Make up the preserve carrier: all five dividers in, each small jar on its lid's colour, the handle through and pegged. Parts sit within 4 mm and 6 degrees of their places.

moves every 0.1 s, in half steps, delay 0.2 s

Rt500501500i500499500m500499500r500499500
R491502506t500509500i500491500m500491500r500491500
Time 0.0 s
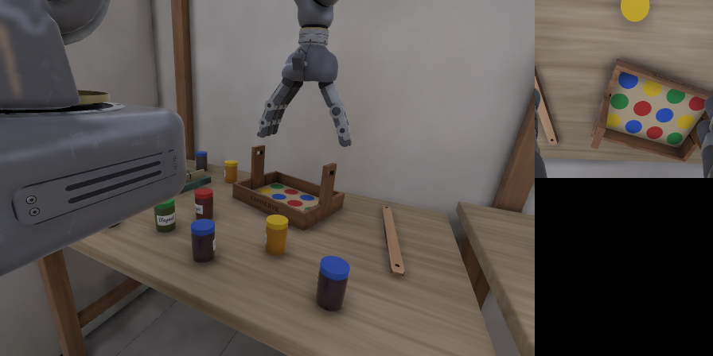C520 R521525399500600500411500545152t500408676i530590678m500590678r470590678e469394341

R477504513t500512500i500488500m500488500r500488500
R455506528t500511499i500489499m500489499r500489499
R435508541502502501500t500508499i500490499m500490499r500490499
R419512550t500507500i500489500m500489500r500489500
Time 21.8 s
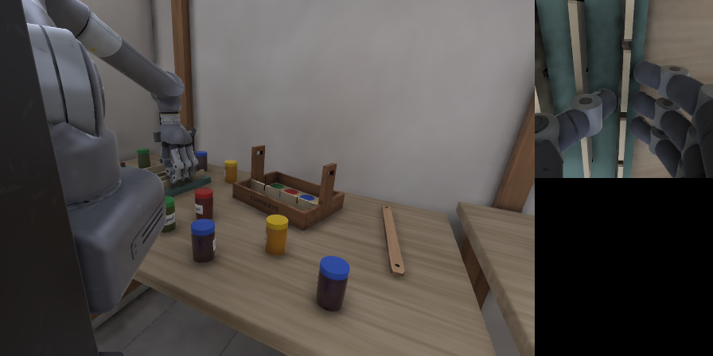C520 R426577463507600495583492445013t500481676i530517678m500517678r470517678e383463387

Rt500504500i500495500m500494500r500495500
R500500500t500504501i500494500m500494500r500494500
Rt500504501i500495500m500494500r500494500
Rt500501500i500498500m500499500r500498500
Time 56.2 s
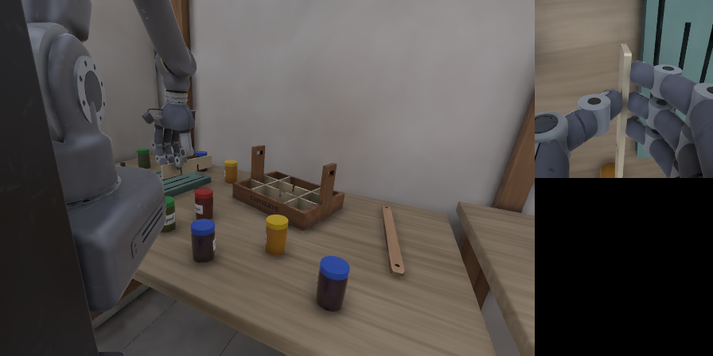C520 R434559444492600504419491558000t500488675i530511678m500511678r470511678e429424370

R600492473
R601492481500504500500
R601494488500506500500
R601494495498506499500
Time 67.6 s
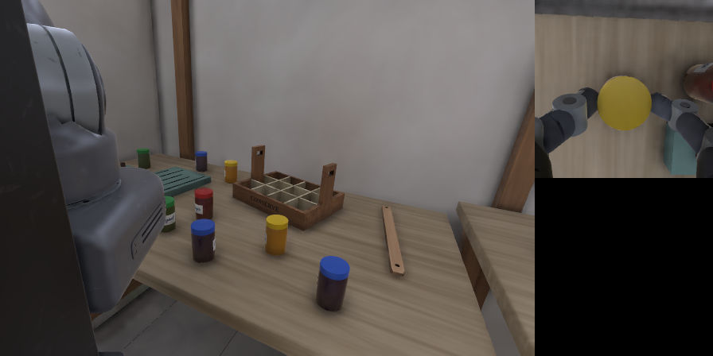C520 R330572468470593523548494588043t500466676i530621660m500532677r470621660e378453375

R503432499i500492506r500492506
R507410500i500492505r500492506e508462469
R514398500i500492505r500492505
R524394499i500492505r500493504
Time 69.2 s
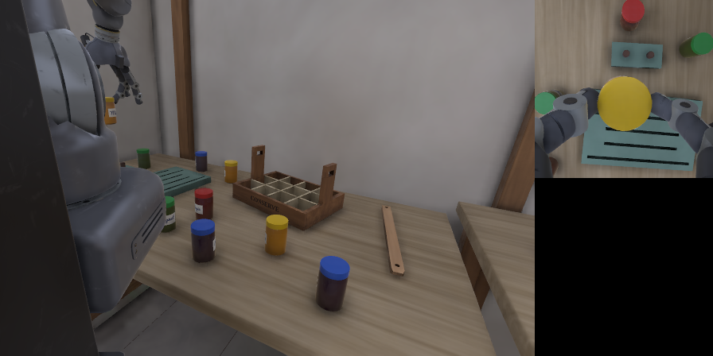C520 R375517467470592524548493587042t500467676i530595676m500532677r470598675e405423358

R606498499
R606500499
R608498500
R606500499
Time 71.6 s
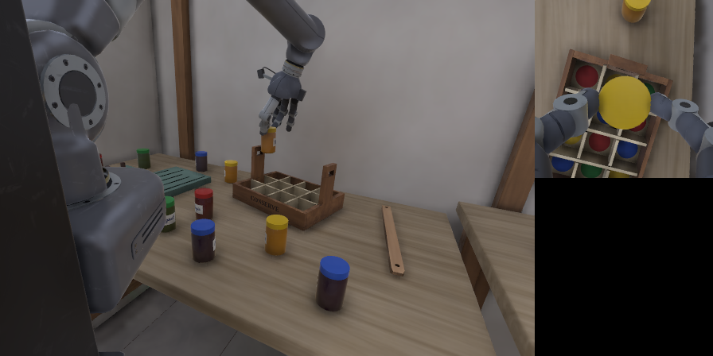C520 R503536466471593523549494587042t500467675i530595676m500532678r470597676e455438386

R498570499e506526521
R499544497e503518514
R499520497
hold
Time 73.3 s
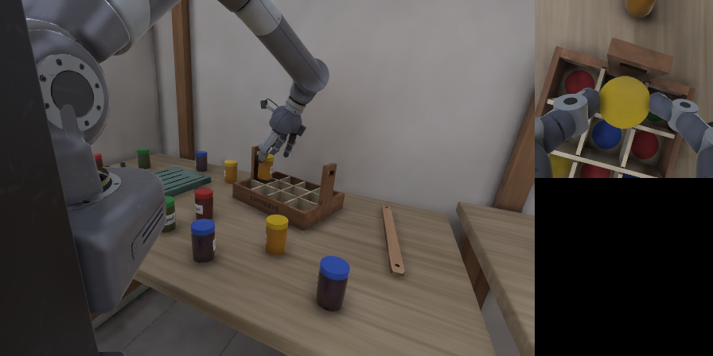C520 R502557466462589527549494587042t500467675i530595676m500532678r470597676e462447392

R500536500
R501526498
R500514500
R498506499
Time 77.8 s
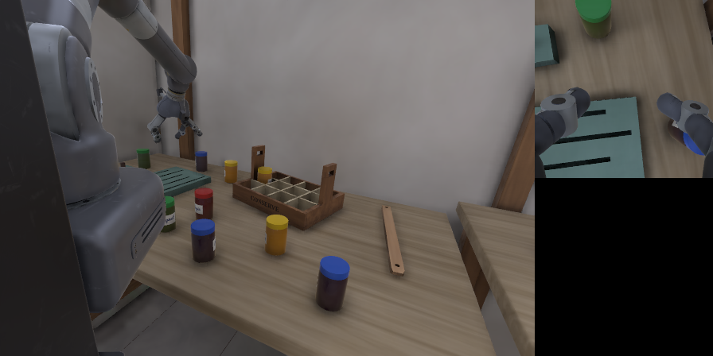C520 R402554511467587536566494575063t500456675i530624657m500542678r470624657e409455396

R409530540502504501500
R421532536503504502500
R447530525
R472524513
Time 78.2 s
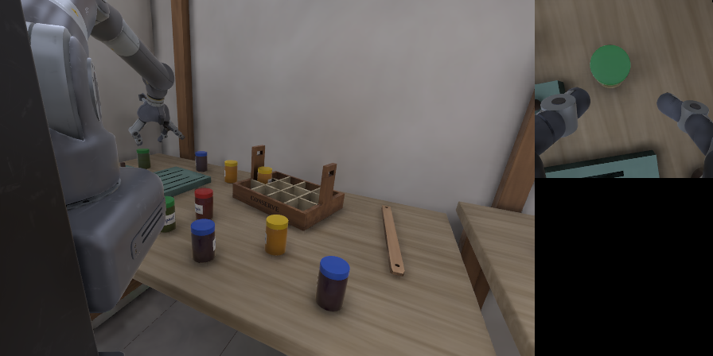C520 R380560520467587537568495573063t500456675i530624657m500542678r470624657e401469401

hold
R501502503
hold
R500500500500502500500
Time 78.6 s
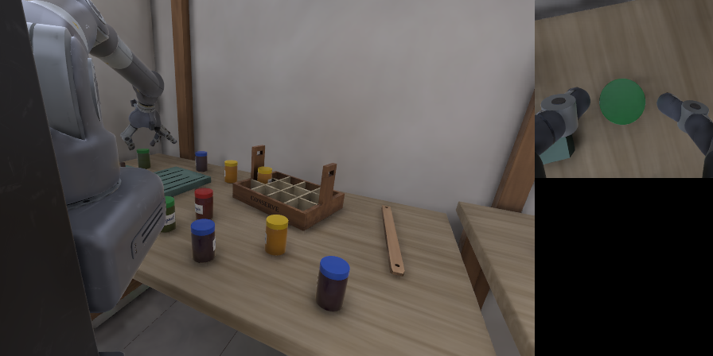C520 R372565523468586538569494572063t500456675i530624657m500542678r470624657e399476403

hold
hold
R501518498t500505500m500495500
R501534498
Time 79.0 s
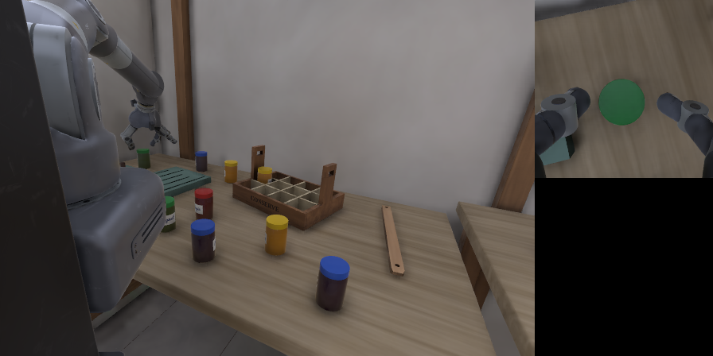C520 R372565524468586539570494571063t500456675i530624657m500542678r470624657e399476402

R500532500m500495500
R500518500t500504500m500495500
R501508498t500504500m500495500
Rt500504500m500495500
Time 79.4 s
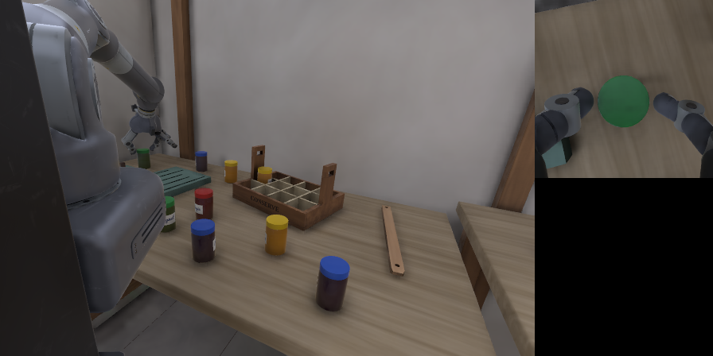C520 R372571523468586539570494571055t500459675i530624657m500538678r470624657e399479403

Rt500504500m500495500
R498500499t500504500m500501500
Rm500494499
Rt500512497i500497503m500479494r500496503
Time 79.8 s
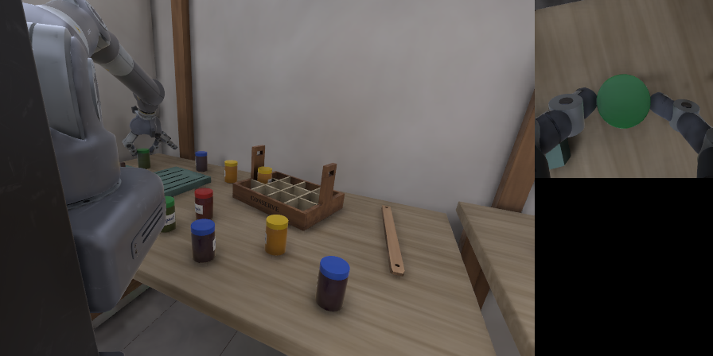C520 R372572523468586539570494571047t500463675i530624657m500534678r470624657e399479403

Rt500520494i500493506m500465488r500493506
R500498500t500524492i500491507m500463485r500493506e494504498
R504484498t500526492i500490508m500463485r500492506
R512470493500498500500i500493505m500463485r500492506
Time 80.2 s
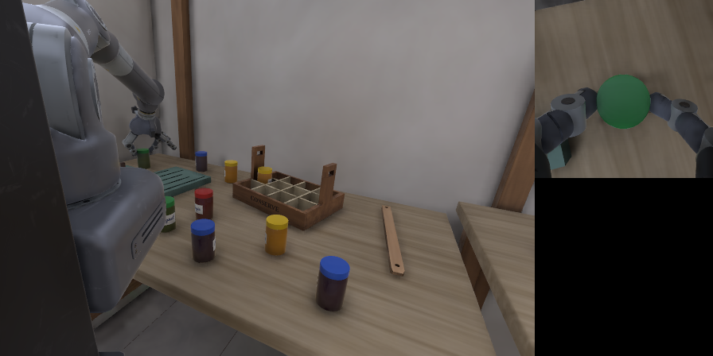C520 R372572523468586539570494571043t500465675i530622660m500531678r470621660e399479403

R536460478i500496502r500492506
R560458463i500498501r500492505
R576458454r500492505
R582462449
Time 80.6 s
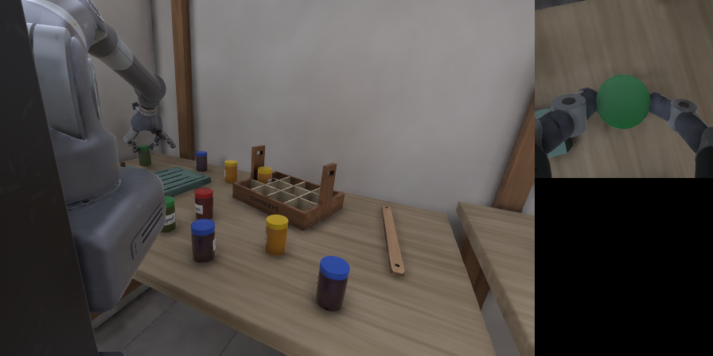C520 R376567521468586539569494572042t500465675i530608670m500531678r470612667e399473401

R586468447498498499500i500504497r500493504
R587470448e534438474
R586472447498498499500e534444474
R587472445r500496502e539448473
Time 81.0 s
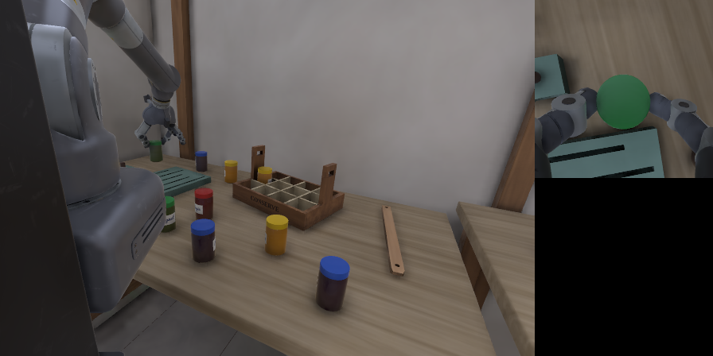C520 R391560512467586539569494572042t500465675i530604673m500531678r470605672e405456395

R589474446e543452475
R589474446497498501500e543456475
R587474448e543460475
R589474446500498500500e541464474
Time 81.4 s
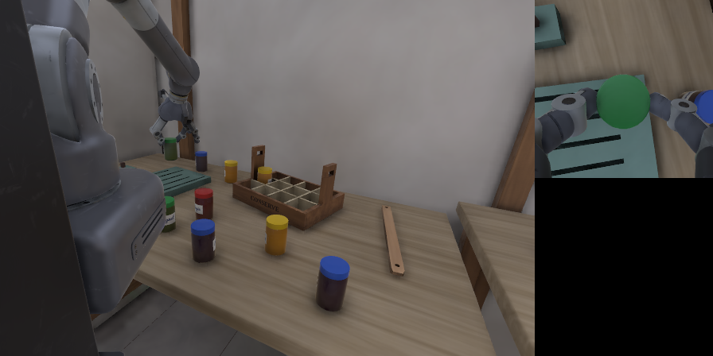C520 R412553498467586539568493573042t500465675i530602674m500531678r470599675e414443389

R589474446e541466474
R589474446498498499500
R587476448
R587476448
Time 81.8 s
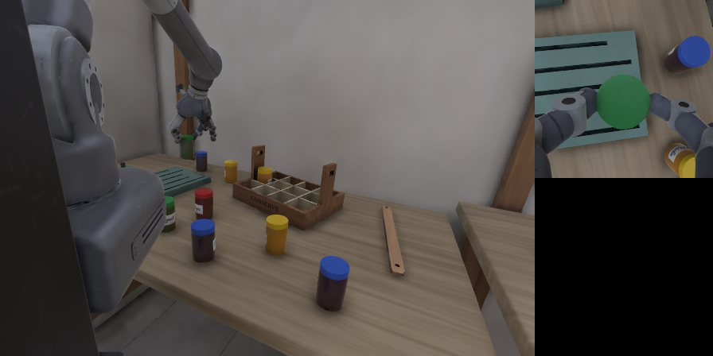C520 R431548486467586539568493573042t500465675i530602674m500531678r470598675e423435383

R587474448
R587474448499498502500
R586476447
R587476448498498499500
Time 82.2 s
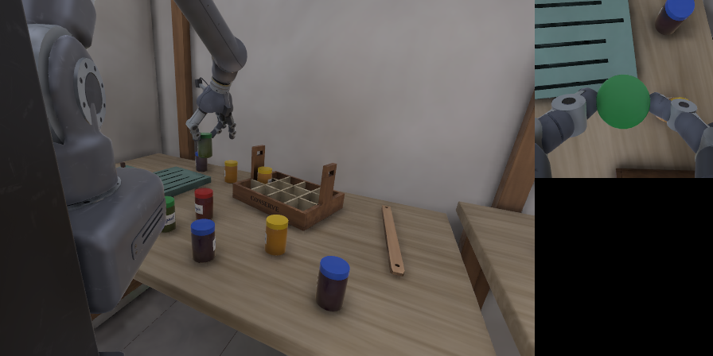C520 R451542474467586538567493574042t500465675i530602674m500531678r470598675e432428377

R587476445
R587480445
R589484446500498500500
R587490448e534502499
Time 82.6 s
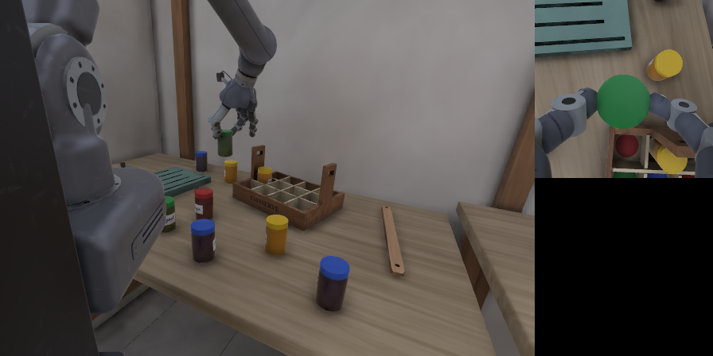C520 R468538464466586537566493575042t500465675i530602674m500531678r470598675e441425372

R587498448
R585510448
R576530454499498502500
R560546463
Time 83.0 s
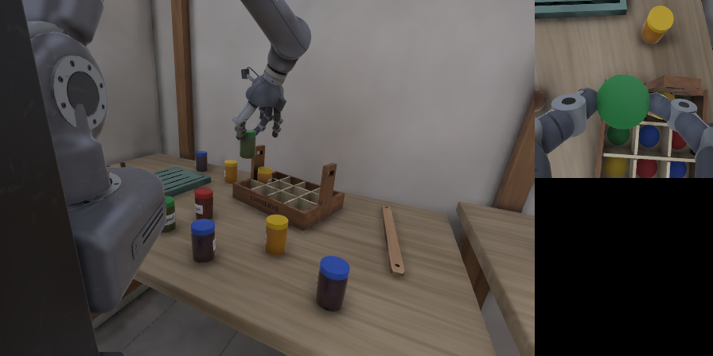C520 R489535450466586537565493575042t500465675i530602674m500531678r470598675e449424370

R533546479
R513536492
R502520497499500497500
hold
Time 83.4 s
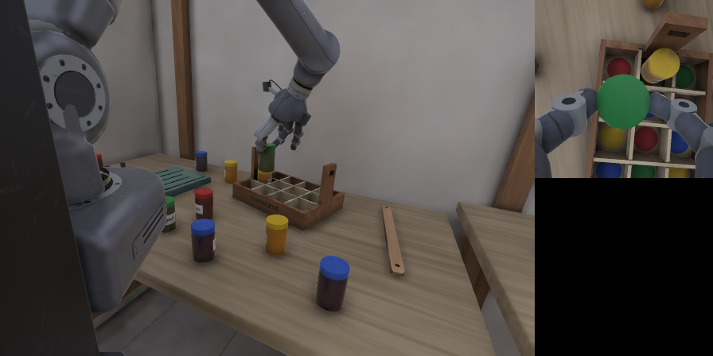C520 R502543443465586537565494576042t500465675i530602674m500531678r470598675e457429374

hold
hold
R500518500
R500540500
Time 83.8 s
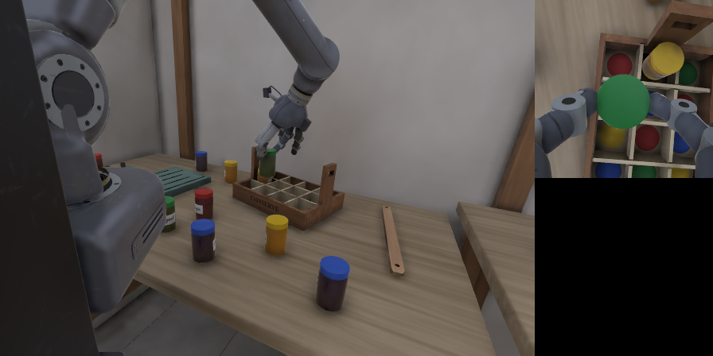C520 R503546442465586536564494576042t500465675i530602674m500531678r470598675e458430375

R500558500
R502568501
R500566500
R500554500e513530528
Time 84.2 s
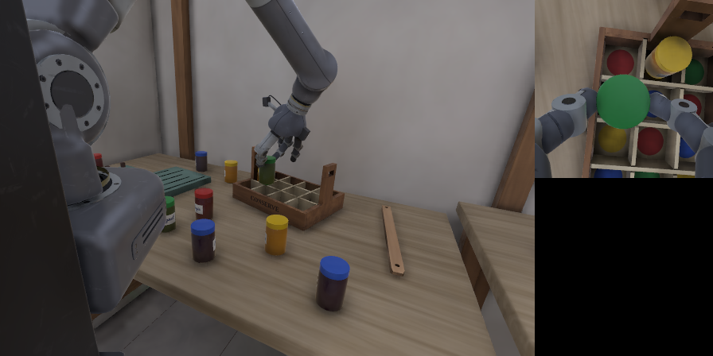C520 R503553442465587536564494576042t500465675i530602674m500531678r470598675e460433378

R498536499e506522521
R498524499i500506496r500498500
R500512500
R501506498
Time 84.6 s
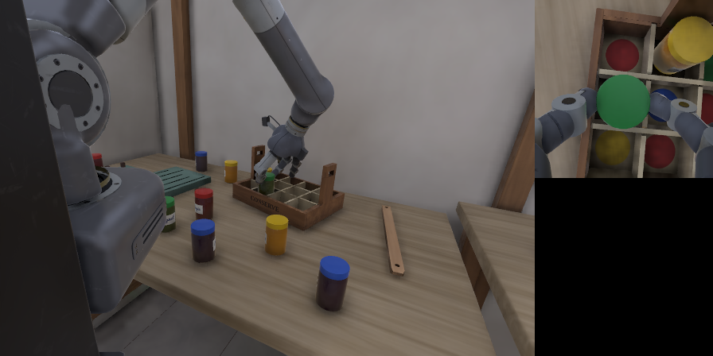C520 R503566442465586536564494576042t500465675i530602674m500531678r470598675e463439384

Rm500463486r500499501
hold
hold
R500500500499496502500t500519494i500504497m500472490r500499500
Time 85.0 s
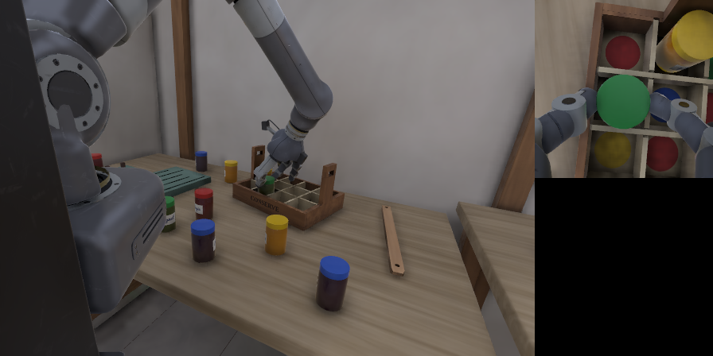C520 R503569442465586536564494576042t500465675i530603674m500531678r470596676e464440385

R500500500499494502500t500507499i500502499m500490498r500500499
R500500500500496500500t500499500i500501500m500501500r500501499
R500498500t500498500m500502500
R500486500t500496500m500502500r500501500
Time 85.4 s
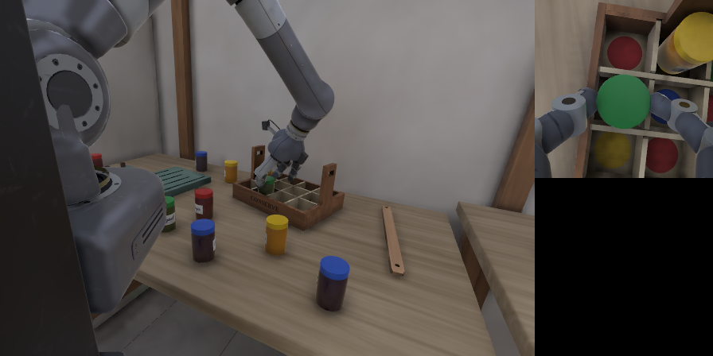C520 R503569442464586535562494578044t500465676i530602674m500532678r470594676e464441385

R499470502t500496500i500499500m500503500
R498452506496500492500t500490500i500511493m500508500r500513493
R497444515488500485500t500492500i500514491r500517491
R493456536483502479500t500495500i500513491r500519488
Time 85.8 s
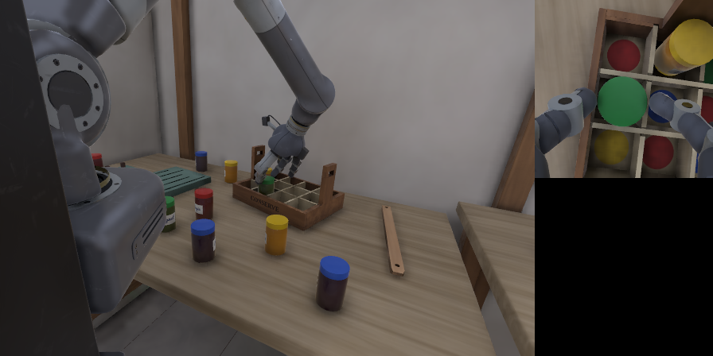C520 R503565442465587535562494578051t500461676i530602674m500536678r470596676e463439384

R492474555481502475500i500508494r500516489
R492492567480502472500i500508493r500512490
R490506570480502472500i500508493r500508493
R490514570480502472500i500505496r500504496e436554556
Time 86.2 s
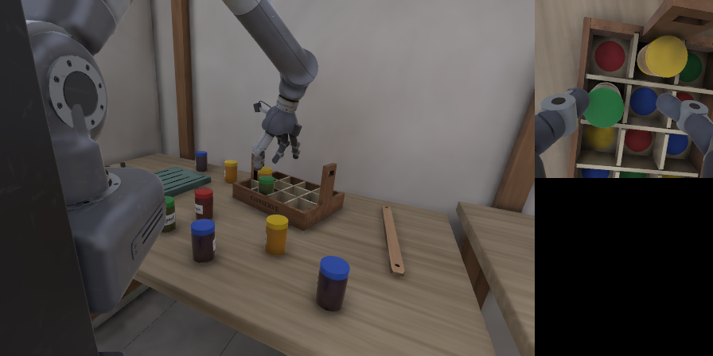C520 R502556451480595523562494578063t500455676i530617663m500542678r470618662e451436384

R491520564482502473500r500503498e440562554
R491522549486500478500i500505496e455554542
R495522530490500486500
R500512514496500492500
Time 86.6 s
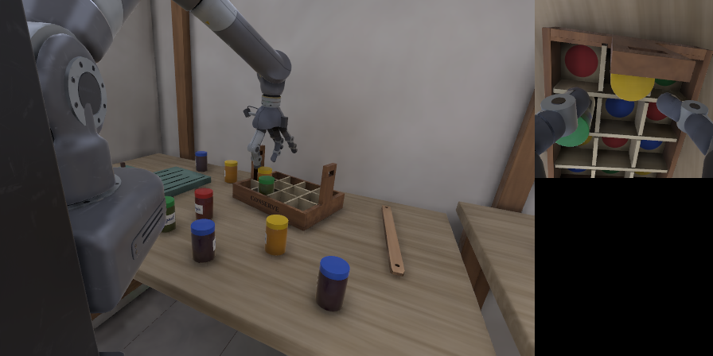C520 R501560465499600509562493578063t500455676i530623659m500542678r470625657e438447396

hold
hold
Ri500502498
R500504500
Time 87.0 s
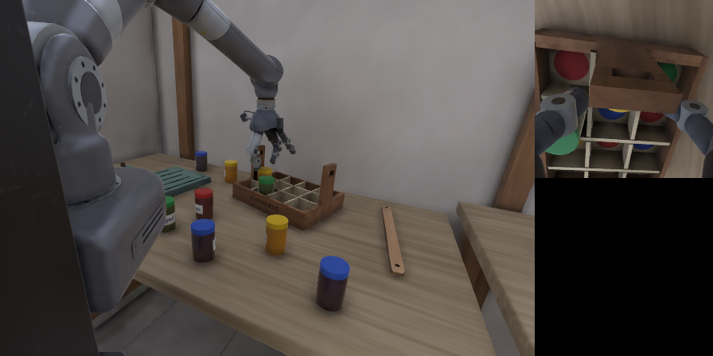C520 R501562468504600505562493578064t500455676i530623658m500542678r470625657e435453400

R499518497
R499530497
R501530498500502500500
R500522500i500503497
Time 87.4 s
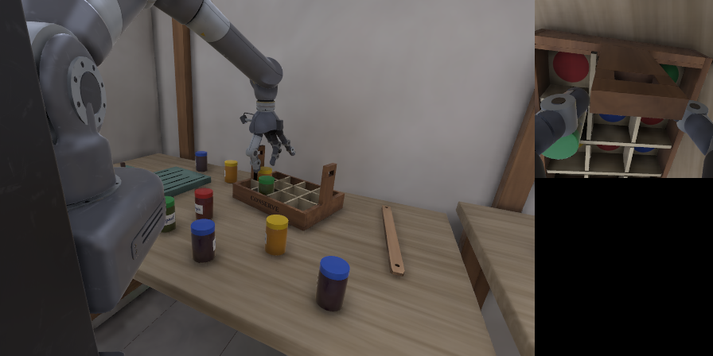C520 R500564468504600506562493578064t500455676i530623659m500542678r470625657e435453400

hold
R498502499
hold
hold
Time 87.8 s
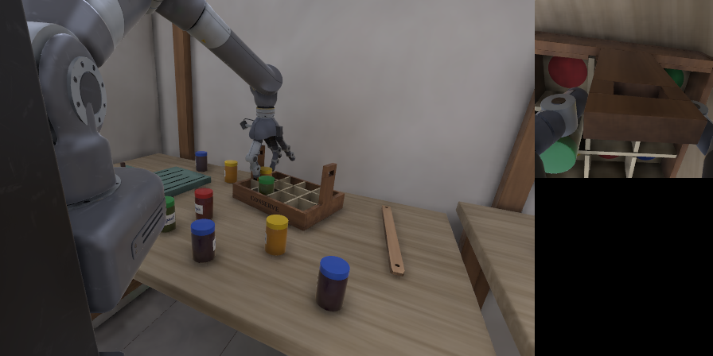C520 R501568468504600506562493578064t500455676i530623659m500542678r470625657e435455401

R500500500t500504500i500502498m500496500
R500502500t500505500m500495500
Rm500495500
Rt500505500m500495500
Rt500505500m500495500
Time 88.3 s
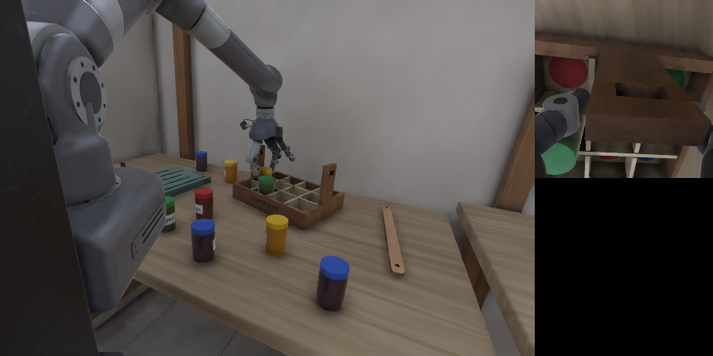C520 R500569467504600506562493578057t500458676i530622660m500539678r470625657e435455401

Rt500505500m500495500
Rt500505500m500495500
Rt500505500m500501500
Rt500501500m500501500
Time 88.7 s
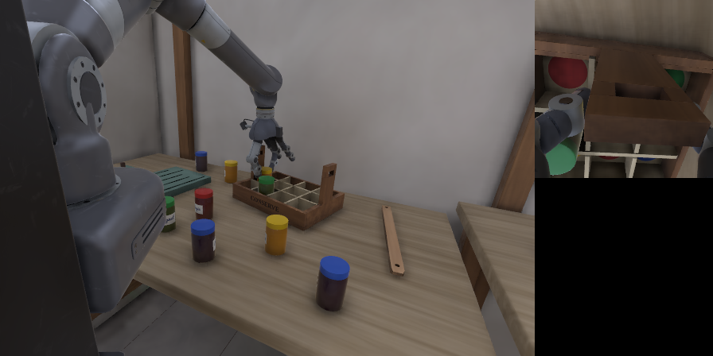C520 R500569467504600506562493578048t500463676i530621660m500534678r470625657e435455401

Rt500508498i500502498m500485496r500498501
Rt500516495i500498501m500469490r500495504
Rt500524492i500494505m500460484r500493506
R500496500t500524492i500493506m500463485r500492506
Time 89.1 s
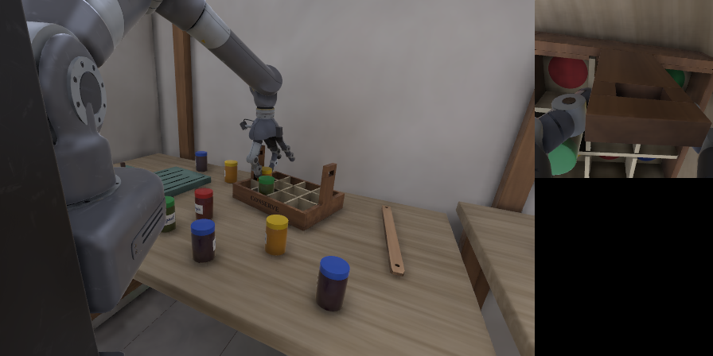C520 R500569467504600506562493578044t500465676i530621661m500533678r470623658e435455401

R500492500t500525492i500494504m500462485r500492506
R502490497i500495504r500492506
R504492493i500495503r500492505
Ri500494504m500463485r500492505
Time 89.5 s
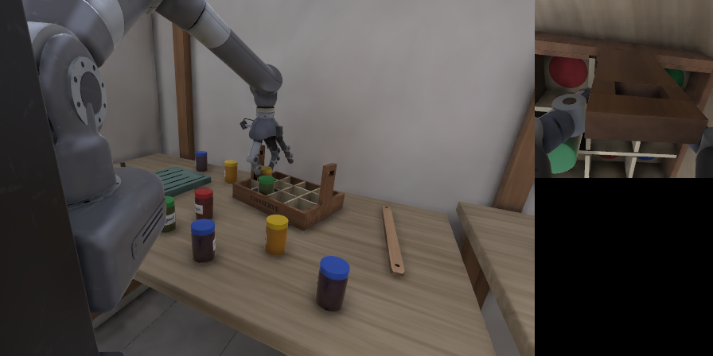C520 R500568467504600506562493578042t500466675i530611668m500531678r470614665e435455401

R501496498r500492505
Ri500495503r500492505
Ri500497501r500492505
hold
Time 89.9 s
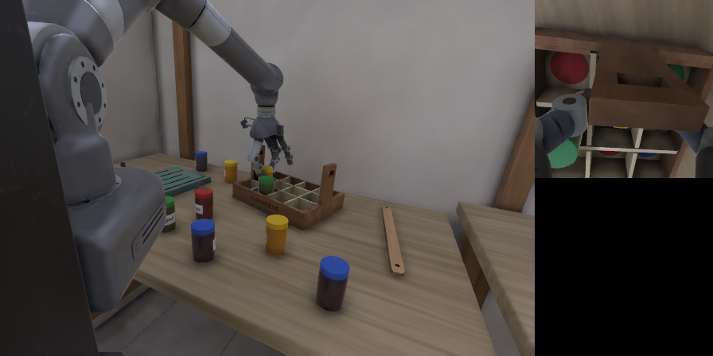C520 R501567467504600506562493578042t500466675i530606672m500531678r470605671e435454401

R499502502i500498501
R499506502500498500500i500495502
R498506499
R500504500
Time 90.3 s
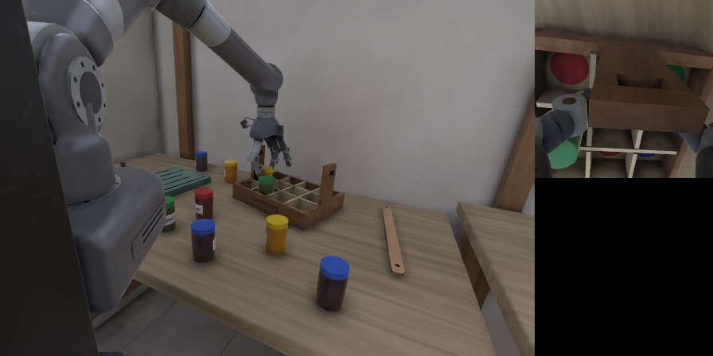C520 R501568467504600506562493578042t500466675i530603673m500531678r470599675e435454401

Ri500496502
hold
hold
R499500497500504500500t500519494i500499500m500471490
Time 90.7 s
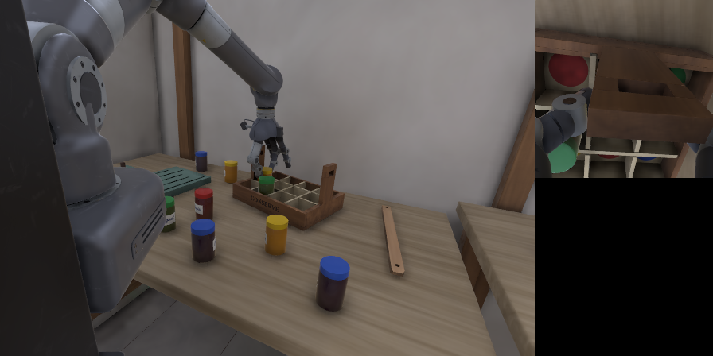C520 R501569467504600506562493578042t500466675i530596676m500531678r470598675e435455401

R498500499500508500500t500507499i500501499m500490498
R500500500t500499500m500501500
R500498500t500498500m500502500
R500484500t500496500m500502500
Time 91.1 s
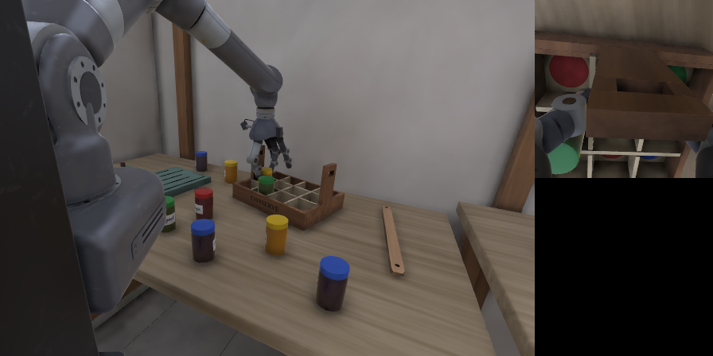C520 R501569467504600506564493576044t500465676i530595676m500532678r470598675e435455401

R500464500t500496500m500503500
R498436499t500491500i500513493m500508500r500513492
R497418501t500493500i500517491r500519487e488470478
R494406506500502500500i500521487r500520487
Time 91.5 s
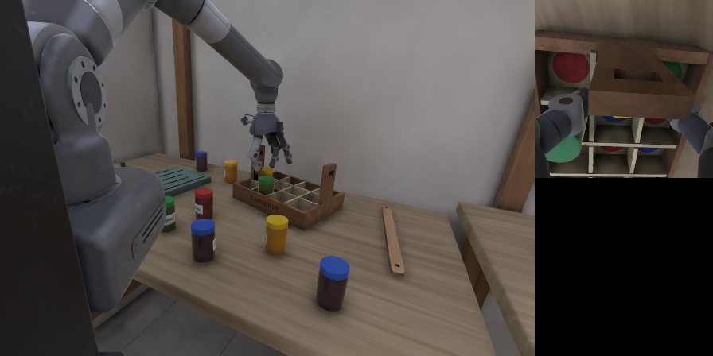C520 R501565467504600506564493576050t500462676i530596675m500535678r470598675e435453400

R488410511i500517488r500515489
R479434517i500512491r500509493
R468464527i500507494r500504496
R452500540497502501500i500503497r500505496
